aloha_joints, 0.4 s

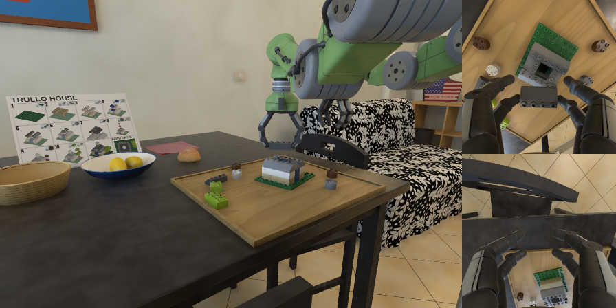R joints 19 -15 74 51 123 143 -75, 477 -338 152, 0 0 -100, -100 2 0, 45, tips 18 -31 147, 18 30 147, -18 30 147, -18 -30 146. L joints -31 -25 78 54 131 134 -156, 421 -11 132, 2 -3 -100, -74 -67 0, 79, tips 19 47 147, 18 -48 147, -18 -38 146, -18 38 145. Torso joints 702. Base. Camera -137 541 303, 80 -54 -26, -56 -83 -1
[-0.541, -0.429, 1.366, 0.945, 2.288, 2.340, -2.728, 0.63, 0.019, 0.047, 0.147, 0.018, -0.048, 0.147, -0.018, -0.038, 0.146, -0.018, 0.038, 0.145, 0.338, -0.257, 1.296, 0.890, 2.154, 2.498, -1.304, 0.36, 0.018, -0.031, 0.147, 0.018, 0.030, 0.147, -0.018, 0.030, 0.147, -0.018, -0.030, 0.146, 0.702, 0.000, 0.000, 0.000]

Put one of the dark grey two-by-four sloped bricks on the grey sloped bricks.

[-0.603, -0.286, 1.323, 0.799, 2.346, 2.272, -2.998, 0.63, 0.019, 0.047, 0.147, 0.018, -0.048, 0.147, -0.018, -0.029, 0.145, -0.018, 0.028, 0.144, 0.338, -0.258, 1.297, 0.890, 2.154, 2.499, -1.304, 0.36, 0.018, -0.030, 0.147, 0.018, 0.030, 0.147, -0.018, 0.030, 0.147, -0.018, -0.030, 0.146, 0.702, 0.000, 0.000, 0.000]
